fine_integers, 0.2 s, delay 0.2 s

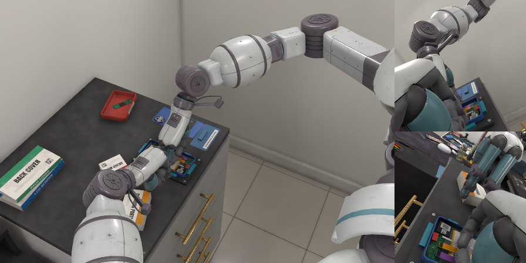R 657 -54 918, -1 6 -100, 12 99 6, 0, tips 24 45 133, 28 68 136, 9 55 79. L 631 44 965, -8 -44 -89, -4 90 -44, 0, tips 30 -55 100, 26 -60 154, 8 -54 93. Base. Camera 218 628 1911, 32 -60 -73, -88 -47 0
65714,-5353,91768,-1831,-31216,-969,0,2353,4535,13322,2790,6762,13637,894,5496,7887,63070,4414,96525,366,-29730,6901,0,3018,-5483,9974,2582,-5958,15357,802,-5398,9333,0,0,0

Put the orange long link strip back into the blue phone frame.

65753,-5308,91569,-1827,-30955,-917,0,2495,5381,12959,2938,5836,13096,895,5498,7877,63074,4413,96489,367,-29725,6902,0,3017,-5512,9983,2563,-5964,15394,890,-5370,9336,1,-8,-1
